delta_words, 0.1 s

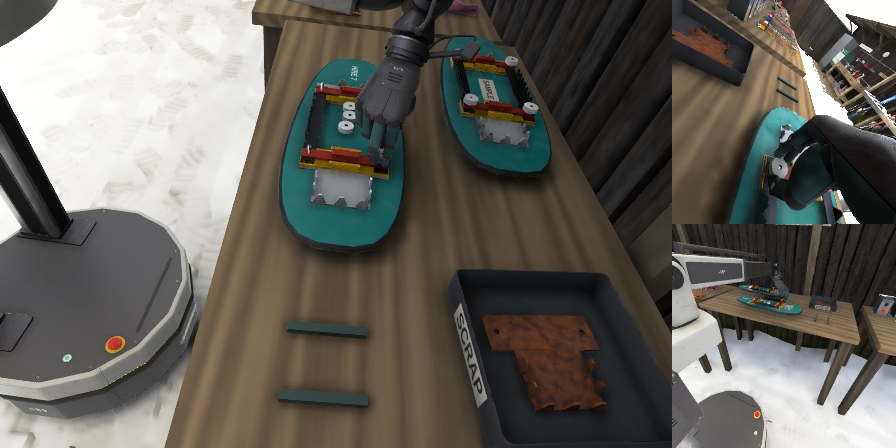R 121 414 546, 0 100 0, -41 0 -91, 23, tips 16 27 122, 24 64 123, 7 67 123, -8 28 65, -18 31 57. Base. Camera 1338, 8 73 68, 99 -10 0

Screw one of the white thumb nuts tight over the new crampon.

R up 1 away 1 ccw 24 open 9t500495500i500507500m500505500r500500503l500500502 B500500500
